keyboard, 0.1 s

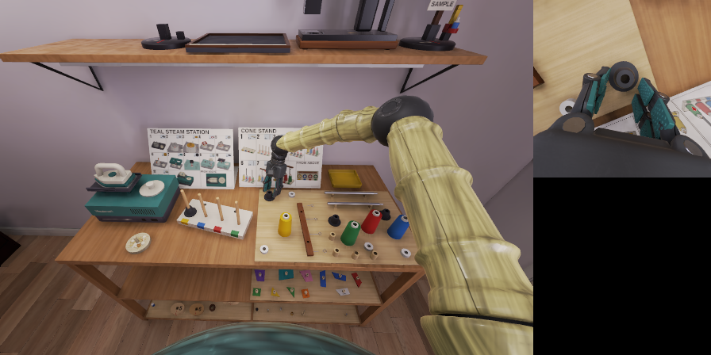R 26 698 706, -15 97 -19, -77 1 64, 48. Base. Camera 743, 0 66 75, 100 0 0

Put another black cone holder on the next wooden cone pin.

> f3
